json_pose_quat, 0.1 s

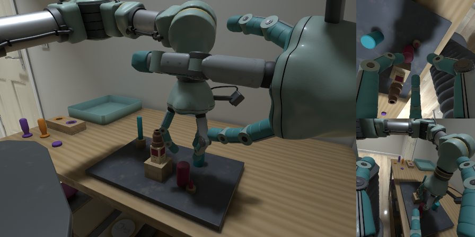R 381 -102 313, -5 100 -7, 97 4 -25, 142, tips 0 -82 147, 71 41 147, -71 41 147. L 473 23 132, 0 0 -100, -23 -97 0, 46, tips 0 31 146, 27 -16 146, -26 -15 146. Camera 211 -262 350, 58 73 -36, 78 -62 1
{"right": {"position": [0.381, -0.102, 0.313], "rotation": [0.552, -0.566, -0.462, -0.402], "gripper": 0.142, "thumb": [0.000, -0.082, 0.147], "index": [0.071, 0.041, 0.147], "middle": [-0.071, 0.041, 0.147]}, "left": {"position": [0.473, 0.023, 0.132], "rotation": [0.000, 0.993, -0.115, -0.002], "gripper": 0.046, "thumb": [0.000, 0.031, 0.146], "index": [0.027, -0.016, 0.146], "middle": [-0.026, -0.015, 0.146]}}

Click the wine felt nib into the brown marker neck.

{"right": {"rotation": [0.551, -0.567, -0.462, -0.402]}, "left": {"position": [0.475, 0.015, 0.096], "rotation": [0.002, 0.999, -0.041, 0.003], "middle": [-0.027, -0.015, 0.146]}}
